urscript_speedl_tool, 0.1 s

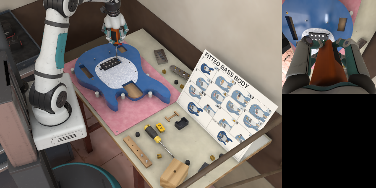R -147 1169 1437, 1 100 1, 97 0 -26, 36, tips 0 -30 145, 27 -7 145, 12 21 144, -13 21 145, -24 -8 144. Base. Camera 1354, -1 74 67, 100 2 0

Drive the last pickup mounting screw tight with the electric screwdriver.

speedl(in_tool([0.002, 0.001, -0.004, 0.00, -0.01, -0.33]), a=5)
rq_move(221)
set_thumb([0.000, 0.000, 0.000])
set_index([0.000, 0.000, 0.000])
set_middle([0.000, 0.000, 0.000])
set_ring([0.000, 0.000, 0.000])
set_little([0.000, 0.000, 0.000])
set_base([0.000, 0.000, 0.00])
